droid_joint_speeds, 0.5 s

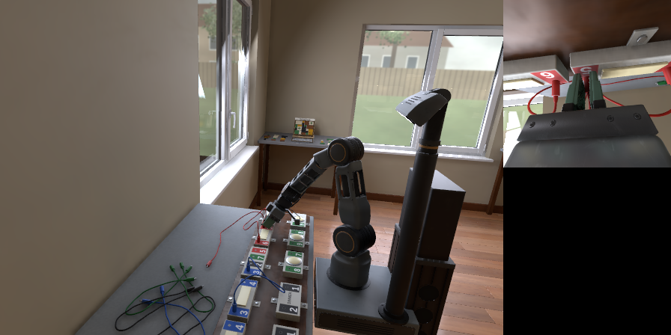R joints 41 8 132 54 27 -93, 400 -205 43, 52 4 -85, -8 100 0, 11. Torso joints 403. Base. Camera 259 1029 677, 17 -94 -29, -98 -19 4

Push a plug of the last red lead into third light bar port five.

[0.00, -0.05, -0.01, -0.12, 0.04, 0.12, 0.72, 0.001, 0.000, 0.000, 0.000]
